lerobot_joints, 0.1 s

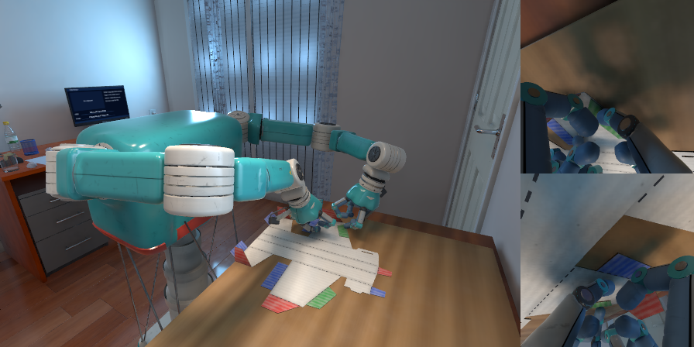R joints 101 25 -91 101 71 -45 25, 421 111 820, 23 49 -84, 5 86 51, 5, tips 0 1 123, 19 0 91, 0 19 91, -19 0 91. L joints 80 41 -64 74 102 -98 -109, 493 161 819, -33 -13 -94, 87 34 -35, 1, tips 0 -5 121, 19 0 91, 0 -19 91, -19 0 91. Torso joints 317. Base. Camera 615 -522 1220, -48 81 -34, 87 50 -3
{"right_j1.pos": 101.2, "right_j2.pos": 24.5, "right_j3.pos": -90.9, "right_j4.pos": 101.4, "right_j5.pos": 71.5, "right_j6.pos": -45.3, "right_j7.pos": 24.6, "right_grip.pos": 4, "right_thumb_x.pos": 0.0, "right_thumb_y.pos": 1.0, "right_thumb_z.pos": 122.8, "right_index_x.pos": 19.4, "right_index_y.pos": 0.0, "right_index_z.pos": 91.1, "right_middle_x.pos": 0.0, "right_middle_y.pos": 19.3, "right_middle_z.pos": 91.0, "right_ring_x.pos": -19.4, "right_ring_y.pos": 0.0, "right_ring_z.pos": 91.1, "left_j1.pos": 79.9, "left_j2.pos": 40.7, "left_j3.pos": -64.5, "left_j4.pos": 74.4, "left_j5.pos": 102.4, "left_j6.pos": -98.4, "left_j7.pos": -108.5, "left_grip.pos": 1, "left_thumb_x.pos": 0.0, "left_thumb_y.pos": -4.5, "left_thumb_z.pos": 121.1, "left_index_x.pos": 19.2, "left_index_y.pos": 0.0, "left_index_z.pos": 91.2, "left_middle_x.pos": 0.0, "left_middle_y.pos": -19.2, "left_middle_z.pos": 91.0, "left_ring_x.pos": -19.2, "left_ring_y.pos": 0.0, "left_ring_z.pos": 91.2, "t1.pos": 316.7, "forward.pos": 0.0, "left.pos": 0.0, "turn_left.pos": 0.0}

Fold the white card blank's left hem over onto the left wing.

{"right_j1.pos": 101.0, "right_j2.pos": 24.3, "right_j3.pos": -91.3, "right_j4.pos": 101.0, "right_j5.pos": 72.3, "right_j6.pos": -45.8, "right_j7.pos": 23.9, "right_grip.pos": 32, "right_thumb_x.pos": 0.0, "right_thumb_y.pos": -34.7, "right_thumb_z.pos": 132.5, "right_index_x.pos": 19.9, "right_index_y.pos": 0.0, "right_index_z.pos": 90.8, "right_middle_x.pos": 0.0, "right_middle_y.pos": 19.8, "right_middle_z.pos": 91.1, "right_ring_x.pos": -19.9, "right_ring_y.pos": 0.0, "right_ring_z.pos": 90.8, "left_j1.pos": 79.8, "left_j2.pos": 40.9, "left_j3.pos": -64.5, "left_j4.pos": 75.4, "left_j5.pos": 102.2, "left_j6.pos": -98.4, "left_j7.pos": -107.5, "left_grip.pos": 26, "left_thumb_x.pos": 0.0, "left_thumb_y.pos": 27.6, "left_thumb_z.pos": 132.2, "left_index_x.pos": 19.4, "left_index_y.pos": 0.0, "left_index_z.pos": 91.3, "left_middle_x.pos": 0.0, "left_middle_y.pos": -19.2, "left_middle_z.pos": 91.4, "left_ring_x.pos": -19.4, "left_ring_y.pos": 0.0, "left_ring_z.pos": 91.3, "t1.pos": 315.8, "forward.pos": 0.1, "left.pos": 0.0, "turn_left.pos": 0.0}
